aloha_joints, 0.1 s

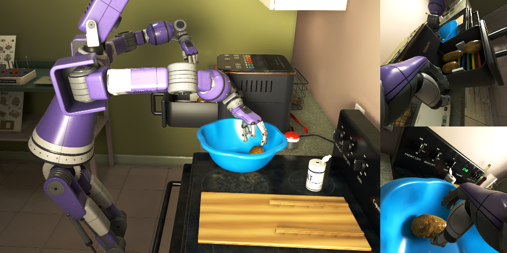R joints 116 18 -119 75 58 -87 119, 630 -186 87, 12 -17 -98, 55 -81 21, 69, tips 15 5 124, 24 88 125, 6 88 126, -10 40 66. L joints 107 72 -76 67 125 -87 -78, 481 423 206, 10 -7 -99, -29 95 -9, 17, tips 15 -31 124, 24 -63 125, 7 -63 125, -10 -40 66. Torso joints 484. Base. Camera 208 -1348 693, 14 90 -41, 99 -15 0
[1.864, 1.264, -1.334, 1.171, 2.190, -1.516, -1.360, 0.18, 0.015, -0.031, 0.124, 0.024, -0.063, 0.125, 0.007, -0.063, 0.125, -0.010, -0.040, 0.066, 2.031, 0.322, -2.081, 1.305, 1.019, -1.513, 2.080, 0.72, 0.015, 0.005, 0.124, 0.024, 0.088, 0.125, 0.006, 0.088, 0.126, -0.010, 0.040, 0.066, 0.484, 0.000, 0.000, 0.000]

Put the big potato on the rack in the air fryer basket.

[1.865, 1.265, -1.334, 1.174, 2.190, -1.515, -1.359, 0.18, 0.014, -0.030, 0.124, 0.024, -0.063, 0.125, 0.007, -0.063, 0.125, -0.010, -0.041, 0.065, 2.036, 0.371, -2.096, 1.382, 0.968, -1.458, 2.063, 0.72, 0.015, 0.005, 0.124, 0.024, 0.089, 0.125, 0.006, 0.088, 0.126, -0.010, 0.040, 0.066, 0.484, 0.000, 0.000, 0.000]
